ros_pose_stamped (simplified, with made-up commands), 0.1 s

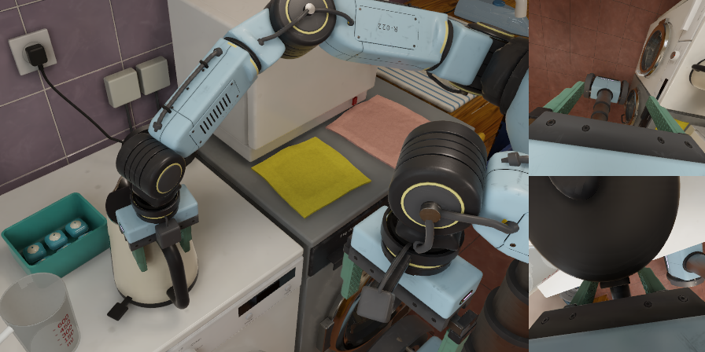R 554 -415 144, -2 -11 -99, -99 15 0, 65. L 485 -35 326, 0 0 -100, 0 -100 0, 110. Camera 792 105 812, -49 -56 -67, -76 66 1
right_pose: {position: {x: 0.5537, y: -0.4148, z: 0.1440}, orientation: {x: 0.651, y: -0.757, z: 0.034, w: 0.042}}
right_gripper: {position: 0.0651}
left_pose: {position: {x: 0.4853, y: -0.0352, z: 0.3259}, orientation: {x: 1.000, y: 0.000, z: 0.000, w: 0.000}}
left_gripper: {position: 0.1100}

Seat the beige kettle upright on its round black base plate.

right_pose: {position: {x: 0.5532, y: -0.4154, z: 0.1371}, orientation: {x: 0.653, y: -0.756, z: 0.034, w: 0.040}}
left_pose: {position: {x: 0.4853, y: -0.0351, z: 0.3259}, orientation: {x: 1.000, y: 0.000, z: 0.000, w: 0.000}}
